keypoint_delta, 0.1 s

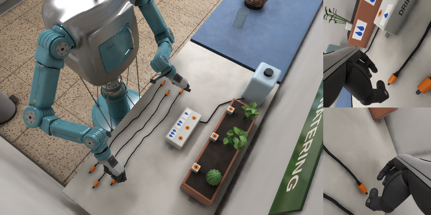R -184 1026 216, -22 92 -33, 83 0 -55, 13, tips 17 27 106, 17 67 107, 6 44 74. L 132 1025 691, 22 92 33, -83 0 55, 13, tips 18 -27 107, 18 -67 108, 6 -44 74. Base. Camera 1914, 2 88 48, 100 -2 0

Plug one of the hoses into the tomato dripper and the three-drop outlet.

R502529502497495488489495493t500500500i500500500m500500500 L496529494505495512512495506t500501500i500500500m500500500
